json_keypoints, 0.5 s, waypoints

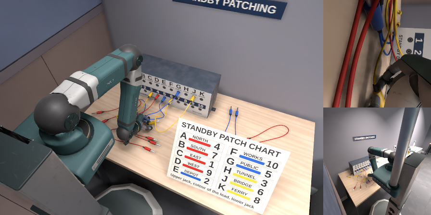R 451 -54 2, 49 -56 -67, 78 63 4, 3, tips 17 34 105, 19 59 107, 7 45 62. Base. Camera -154 -431 963, 58 30 -76, 41 -91 -5
{"arm": {"points": [392.3, 13.6, 82.3, 441.7, -61.1, 1.6, 459.7, -46.6, 2.5], "thumb": [17.4, 33.7, 105.4], "index": [18.9, 58.6, 107.4], "middle": [6.6, 45.1, 62.4]}, "base": [0.0, 0.0, 0.000]}

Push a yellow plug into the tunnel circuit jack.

{"arm": {"points": [393.9, 13.0, 109.0, 443.6, -61.3, 28.3, 459.1, -48.7, 28.8], "thumb": [20.3, 52.8, 94.4], "index": [22.8, 37.0, 94.5], "middle": [6.6, 45.1, 64.4]}, "base": [0.1, 0.0, 0.000]}
